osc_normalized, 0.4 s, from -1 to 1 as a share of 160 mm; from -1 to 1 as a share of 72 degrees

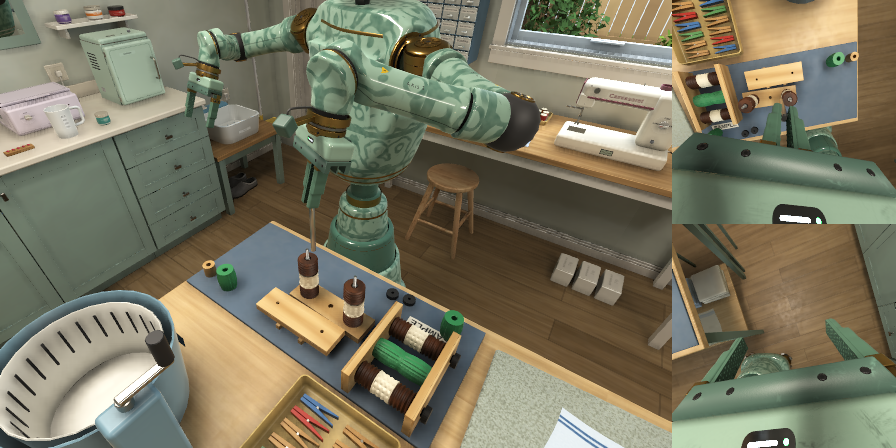R 434 -270 220, 43 8 -90, 19 -98 0, 110. L 451 375 290, 26 -2 -96, -10 -100 -1, 9. Base. Camera 728 828 650, -46 -64 -62, -81 59 0

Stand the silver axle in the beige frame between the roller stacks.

[0.000, 0.000, 0.000, 0.000, 0.000, 0.000, -1.00, -0.117, 0.169, -0.375, 0.002, -0.001, 0.016, 0.99, 0.000, 0.000, 0.000]
